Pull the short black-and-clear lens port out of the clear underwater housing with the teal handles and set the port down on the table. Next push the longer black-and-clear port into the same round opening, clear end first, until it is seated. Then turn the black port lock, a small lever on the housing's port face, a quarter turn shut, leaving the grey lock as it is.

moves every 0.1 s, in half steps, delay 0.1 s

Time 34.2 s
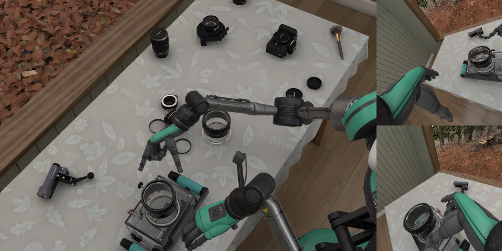C554 R463799433496566425401504509072t515488623i515606624m506544574r490540566l479539560e564804487 L499771373501600500599499517096t515512623i521394624m504394625r487393622l472396602e567770321

Re478536504 L500546500e481564501
Re477536502 L500544500e482562503
Re477534502 L500544500e482562503
Re477534502 L503544500e482560503
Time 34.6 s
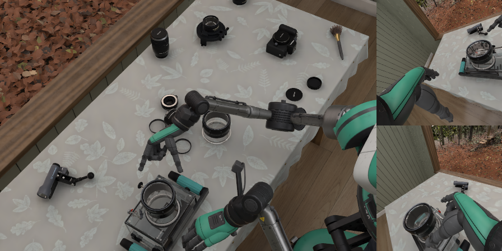C554 R464799433496566425401504509072t515488623i515606624m506544574r490540566l479539560e560812488 L499781373501600500599499517096t515512623i521394624m504394625r487393622l472396602e563783321

Re475534503 L501542502e482556499
Re474536502 L500540500e480546493
Re470536500 L500536500e481536487
Re470534500 L502532499e481530484
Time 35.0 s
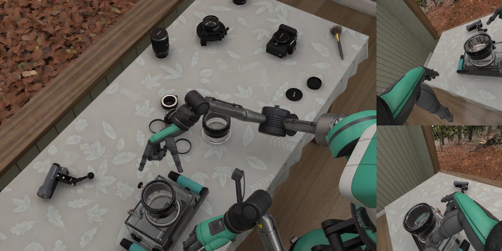C554 R464799433496566425401504509072t515488623i515606624m506544574r490540566l479539560e555819489 L499790373501600500599499517096t515512623i521394624m504394625r487393622l472396602e559794321

R502498499e473530500 L502530499e484526485
R502500499e479526498 L503526500e488522487
Re483520497 L503520500e492516489
Re486516498 L503518500e495514489
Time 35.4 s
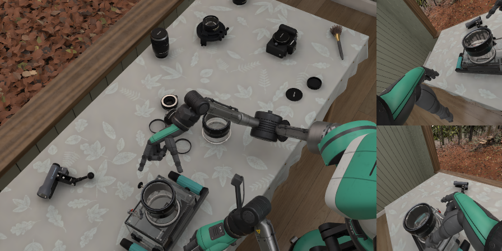C554 R463799433496566425401504509072t515488623i515606624m506544574r490540566l479539560e549826489 L499796373501600500599499517096t515512623i521394624m504394625r487393622l472396602e556800318

R500502500e489514498 L501516502e494512492
Re492512499 L501512502e495508494
L503506500501500502500
hold
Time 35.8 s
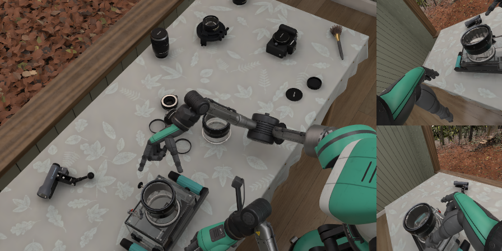C554 R463800433496566425401504509072t515488623i515606624m506544574r490540566l479539560e546828488 L499799373501600500599499517096t515512623i521394624m504394625r487393622l472396602e554802316

hold
L500502500
hold
hold
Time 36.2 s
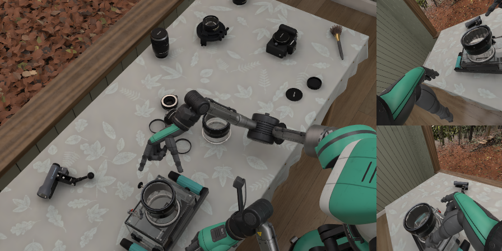C554 R464799433496566425400504509072t515488623i515606624m506544574r490540566l479539560e546828488 L500799373500600500599500517096t515512623i521394624m504394625r487393622l472396602e555802316

R497506500502492503500t500501501i500498501
R496510501505484504500t500507501i500493502
R494514502506474505500t500512502i500488502
R491516502510468507500t500514501i500488501 L500500500
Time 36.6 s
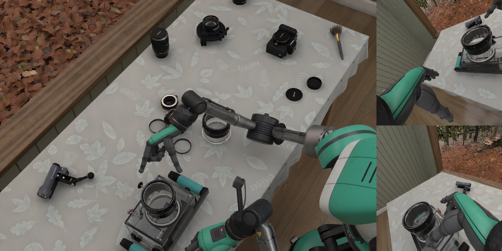C554 R463801433500568427400502501066t515491624i515600626m506544574r490540566l479539560e546828488 L500799373500600500599500517096t515512623i521394624m504394625r487393622l472396602e555802316

R490520503512466509500i500494499
R490520503512464509500
R491522502512462509500i500495499
R491520502512464509500t500501498i500489500
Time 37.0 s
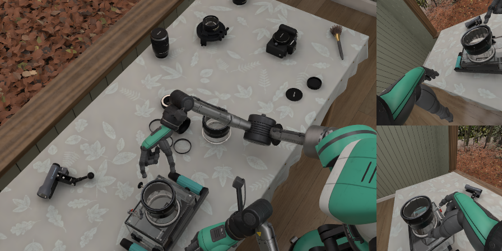C554 R461805434514574434403497476048t515505626i516590626m506544574r490540566l479539560e543825485 L500799373500600500599500517096t515512623i521394624m504394625r487393622l472396602e555802316

R491520502512464509500t500507500i500489500
R491520502512464509500t500511500i500489500
R490520500512462509500t500511500i500488500
R490520500512464509500t500509500i500489500
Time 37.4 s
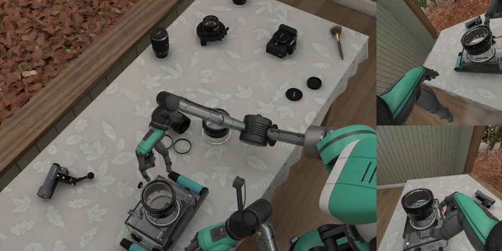C554 R460809434524580445411495454037t515510625i516578626m506544574r490540566l479539560e539820480 L500799373500600500599500517096t515512623i521394624m504394625r487393622l472396602e555802316

R490520500510466507500t500509500i500494500
R493518500510468507500t500510500i500497500
R494514499508474507500t500502499i500494499
R497508500506484505500t501513497i502483496m500500498r500501498l500501498
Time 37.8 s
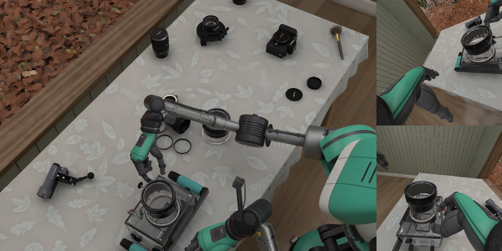C554 R458814435533586460428495431018t515523625i516568626m506544574r490540566l479539560e534810474 L500799373500600500599500517096t515512623i521394624m504394625r487393622l472396602e555802316

R498504501502492503500t500503500i499500500m500500499r500501500l500501500
R500502500501496502500t500510498i500494498m500500499r500500499l500500499
Rt499497501i498509501m500500501r500500501l500500501
Ri499506501
